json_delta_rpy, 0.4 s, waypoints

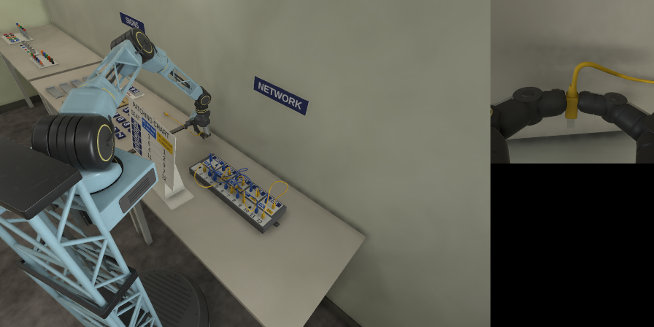R 849 166 46, 6 11 -99, 35 93 13, 7, tips 0 -17 157, 30 103 172, 0 14 160, -30 104 173. Base. Camera -249 -558 1050, 68 26 -69, 41 -91 6

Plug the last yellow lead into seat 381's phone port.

{"arm": {"position": {"x": 10.9, "y": 25.0, "z": 64.1}, "rotation": {"roll": 22.0, "pitch": -7.1, "yaw": -2.5}, "grip": 0.00, "thumb": {"thumb_x": 0.0, "thumb_y": 5.4, "thumb_z": -2.1}, "index": {"index_x": 0.0, "index_y": -8.0, "index_z": 4.7}, "middle": {"middle_x": 0.0, "middle_y": -9.6, "middle_z": -5.1}, "ring": {"ring_x": 0.0, "ring_y": 4.1, "ring_z": -2.7}}, "base": {"forward": -0.1, "left": 0.0, "turn_left": 0.0}}
